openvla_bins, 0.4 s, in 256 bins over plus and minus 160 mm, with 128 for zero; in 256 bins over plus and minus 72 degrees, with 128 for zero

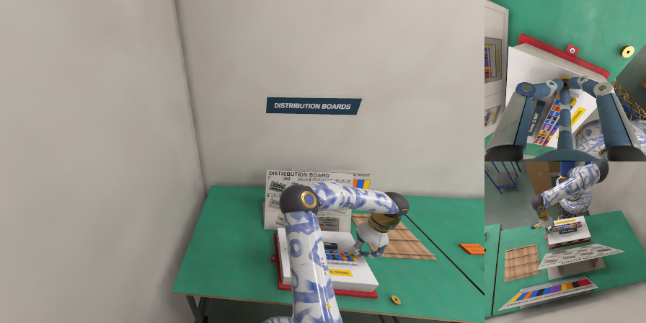R 457 346 627, -1 86 52, -20 50 -84, 10, tips 0 -12 144, 13 6 145, -11 7 145. Base. Camera 721, 0 -86 -51

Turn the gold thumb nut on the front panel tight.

129 126 127 128 165 150 0 128 119 131 138 133 133 118 134 134 128 128 128
